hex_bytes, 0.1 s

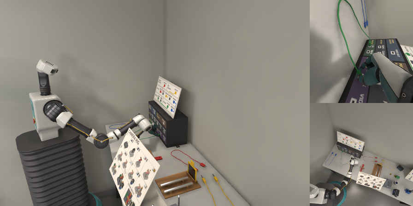R 0 772 1418, 63 73 25, -34 -2 94, 2, tips 16 34 124, 18 58 126, 7 45 62, -10 43 56, -22 42 51. Base. Camera 824, -1 33 94, 100 2 0

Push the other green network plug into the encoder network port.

800800800800800800FFF80C84F7BF8167B37B3800800800800800800800800800800800800
